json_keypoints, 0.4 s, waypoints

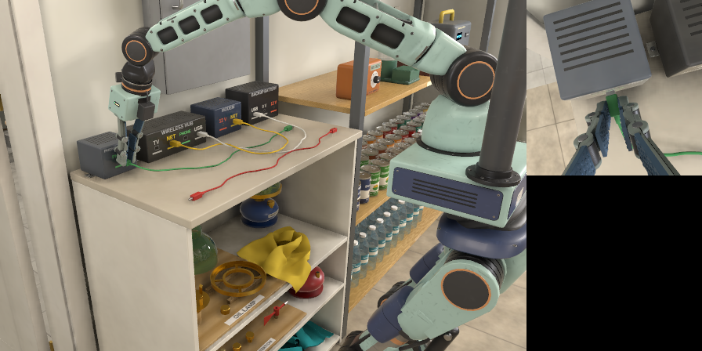R 686 334 906, 34 0 -94, -1 -100 0, 14. Base. Camera -237 1017 1315, 55 -74 -39, -80 -60 0
{"arm": {"points": [645.4, 334.2, 1018.8, 686.3, 350.7, 906.0, 686.0, 317.1, 906.0]}, "base": [0.0, 0.0, 0.000]}

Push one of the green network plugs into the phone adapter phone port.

{"arm": {"points": [661.6, 332.7, 1016.4, 706.6, 342.8, 905.1, 706.4, 322.8, 905.0]}}
